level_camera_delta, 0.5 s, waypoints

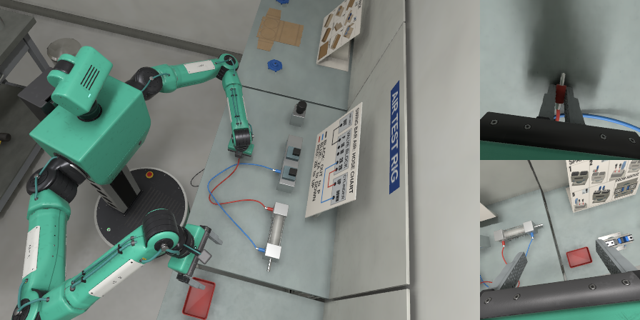R -19 855 136, 50 85 -18, -35 0 -94, 110. L 97 1311 710, 4 99 14, 96 0 -28, 14. Base. Camera 2177, 7 89 46, 100 -7 0

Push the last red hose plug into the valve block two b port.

L527440465503535498487 B500500500
